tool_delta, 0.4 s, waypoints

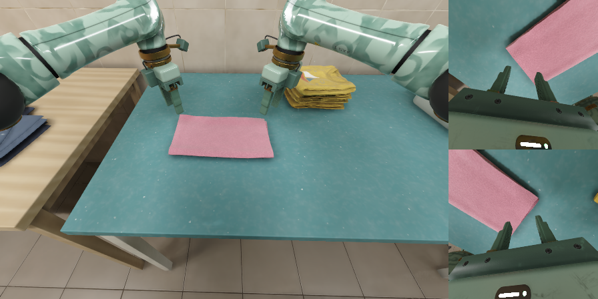R 132 298 428, -10 100 -1, 69 8 71, 49. L -146 298 432, 9 100 -2, 64 -7 -77, 51. Base. Head 0 49. Camera 399, 0 75 66, 100 0 0

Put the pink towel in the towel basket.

R483489496507504557500 L485510497493505445500 E500500
